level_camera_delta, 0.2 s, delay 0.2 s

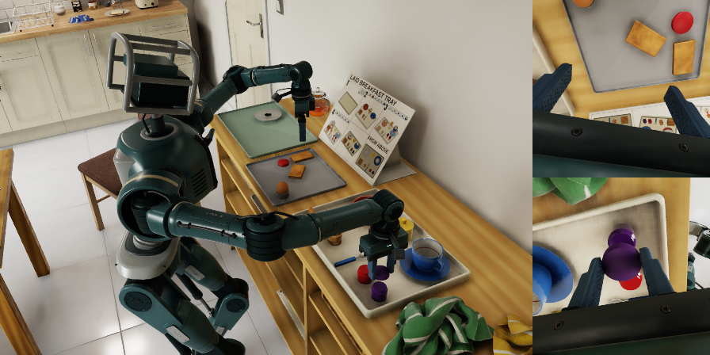R 239 876 876, 1 100 0, -93 1 -38, 43. L 76 761 1455, 0 100 0, 3 0 100, 110. Base. Camera 976, -3 55 84, 100 6 0

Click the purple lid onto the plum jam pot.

R500544499500500500490 L500500500 B500500500
